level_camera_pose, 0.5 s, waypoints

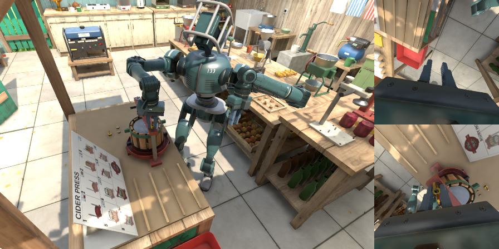R -132 568 671, -1 100 1, -100 -1 1, 18. L 230 529 668, -11 97 -24, 80 23 55, 24. Base. Camera 846, 3 64 77, 100 -5 0
R467642418499600501400499501018 L558632417489597476580523555024 B500500500

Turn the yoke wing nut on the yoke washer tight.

R467642417498600500403498524056 L558632417489597477580522556024
